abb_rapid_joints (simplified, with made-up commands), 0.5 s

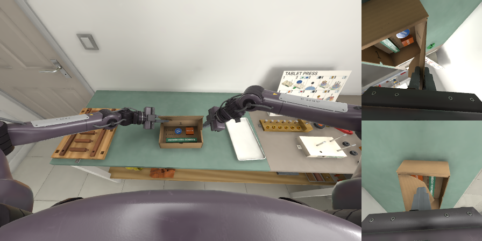R joints 88 55 -106 109 -47 1 47, 482 -128 146, 17 43 -89, -98 -4 -21, 0. L joints 77 57 -113 98 -2 26 27, 518 79 157, 24 -88 -42, 85 -2 53, 8. Torso joints 813. Base. Head 0 54. Camera 128 0 694, 58 0 -81, 0 -100 0
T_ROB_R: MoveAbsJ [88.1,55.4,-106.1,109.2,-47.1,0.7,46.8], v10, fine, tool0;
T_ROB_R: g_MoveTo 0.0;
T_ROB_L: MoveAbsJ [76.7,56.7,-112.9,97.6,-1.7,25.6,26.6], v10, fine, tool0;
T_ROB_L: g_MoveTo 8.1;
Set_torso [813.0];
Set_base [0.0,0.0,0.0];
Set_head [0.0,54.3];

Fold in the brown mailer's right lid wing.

T_ROB_R: MoveAbsJ [90.0,60.3,-104.7,112.8,-50.0,2.3,46.2], v60, fine, tool0;
T_ROB_L: MoveAbsJ [72.7,58.4,-114.9,100.6,6.8,21.3,15.1], v40, fine, tool0;
T_ROB_L: g_MoveTo 0.4;
Set_base [0.0,-0.1,0.0];
